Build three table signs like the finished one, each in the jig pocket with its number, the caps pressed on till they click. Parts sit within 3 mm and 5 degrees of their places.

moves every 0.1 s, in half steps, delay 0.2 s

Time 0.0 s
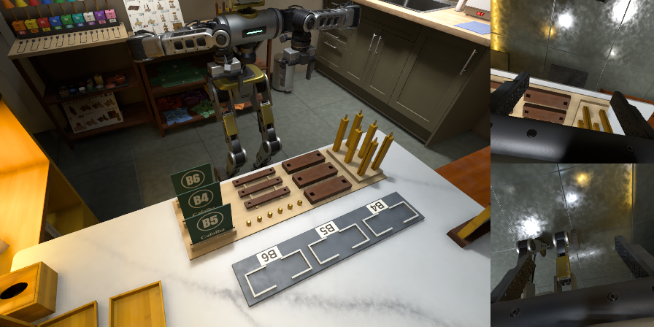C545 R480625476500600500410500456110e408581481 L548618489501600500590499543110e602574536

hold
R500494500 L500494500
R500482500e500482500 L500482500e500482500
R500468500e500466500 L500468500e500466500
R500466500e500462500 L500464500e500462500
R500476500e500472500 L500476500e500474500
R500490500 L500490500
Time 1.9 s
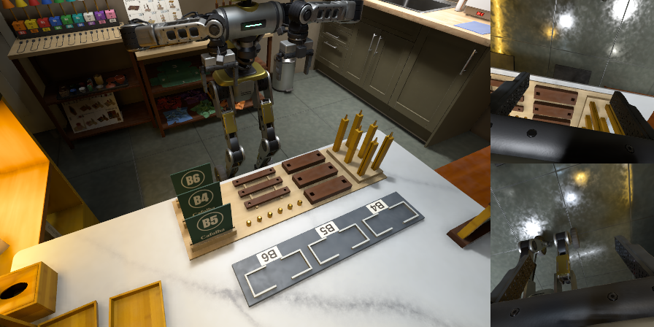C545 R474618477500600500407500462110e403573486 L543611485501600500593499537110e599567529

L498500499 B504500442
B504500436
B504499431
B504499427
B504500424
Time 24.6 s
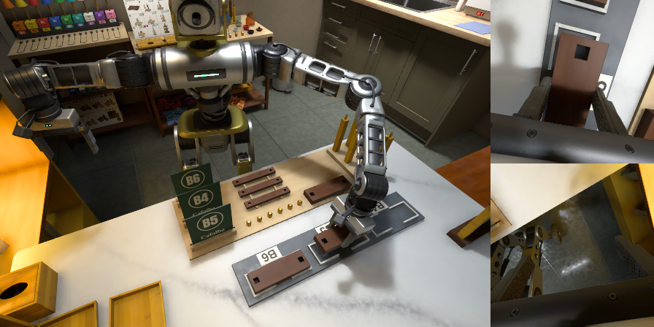C545 R376618386500600500401500484110e338587442 L566671347484598494459499591054e584592420

L483506533
L487512534
L493514518
L496510507
hold
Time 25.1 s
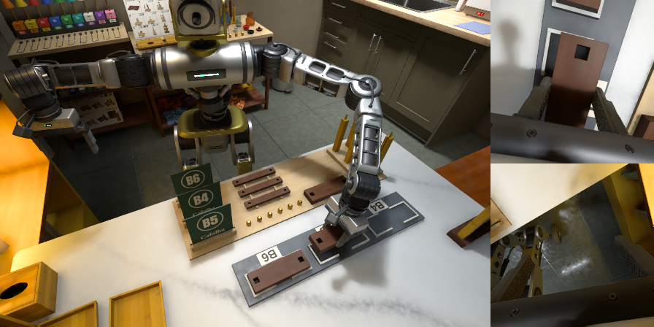C545 R376618386500600500401500484110e338587442 L563673350484599493459500591054e585592420

hold
hold
L505500491
L508502484
L508504481
L507506482
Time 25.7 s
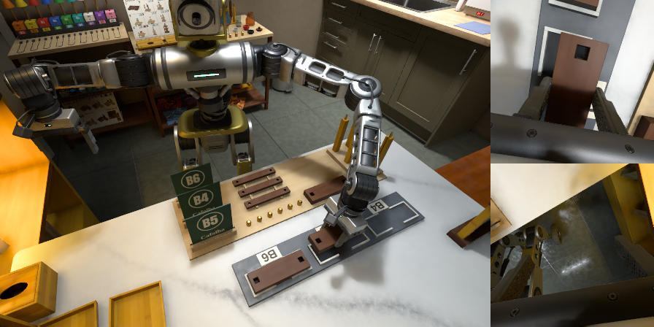C545 R376618386500600500401500484110e338587442 L563674350484599493459500591054e584593420

L505508488
L504510495
L501512498
L500512500e497498495
L500514500
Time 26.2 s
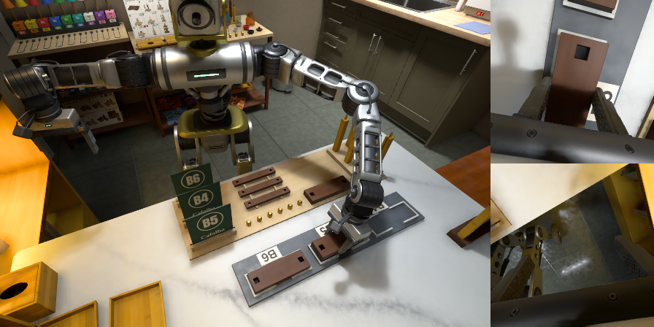C545 R376618386500600500401500484110e338587442 L565676347484599493459500591054e582595417

L500514500
hold
L500502500
hold
hold
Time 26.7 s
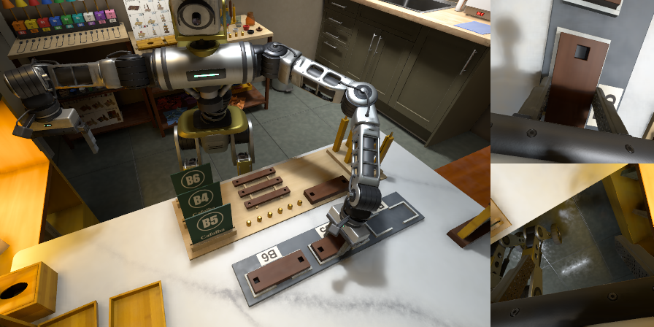C545 R376618386500600500401500484110e338587442 L565679347485599493459500591054e581595416

L500500500
hold
hold
hold
L500500500500500500518
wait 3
L500496500
L500484500
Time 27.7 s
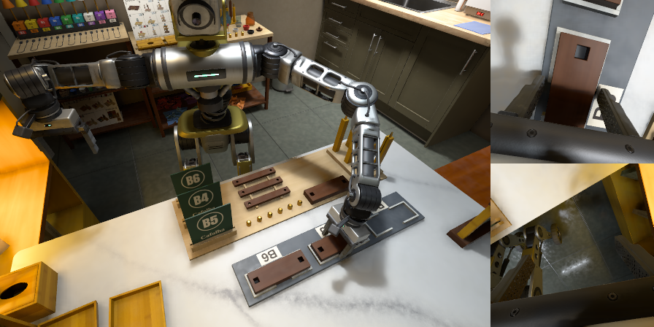C545 R376618386500600500401500484110e338587442 L565679347484599493459500591072e581595416

L501470508
L502462533501500498500
L504466561501500496500
L506480586502500494500
L509494601504500493500
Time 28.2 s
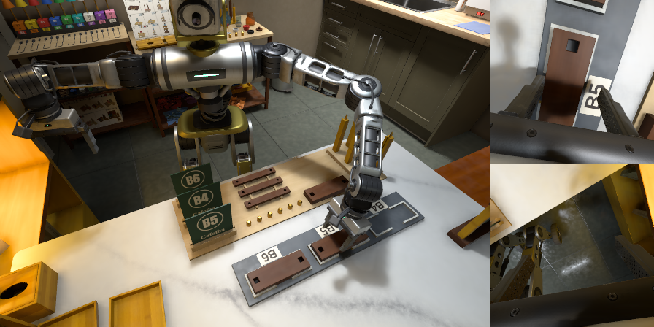C545 R376618386500600500401500484110e338587442 L565672351486599493459500591072e584592420

L510502607505500491500
L507506607505500491500
L507506607505500491500
L508506603506502492500
L508506590506502492500
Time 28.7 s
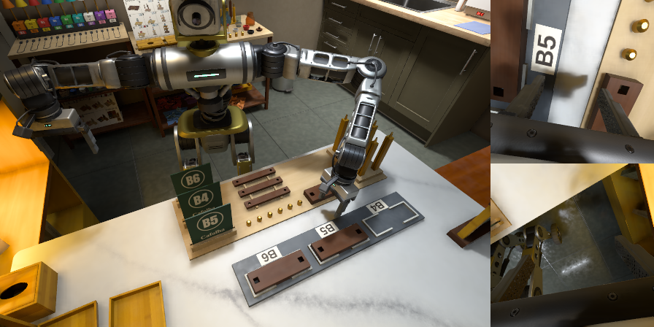C545 R376618386500600500401500484110e338587442 L567671380494600496459501591072e594588441

L506504570505500494500
L503502547504500495500
L501502527
hold
hold
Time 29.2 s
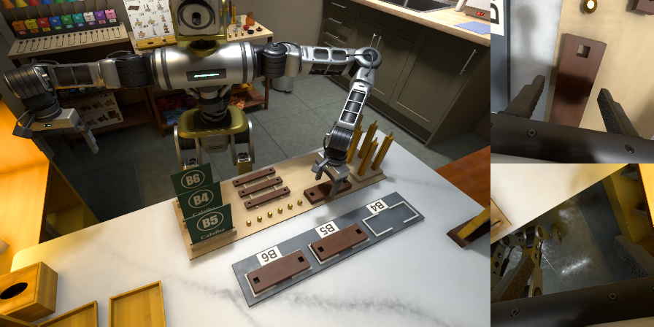C545 R376618386500600500401500484110e338587442 L568672399500600500460500592072e596587458

hold
L500508500
L502518501
L502528501
L500534500
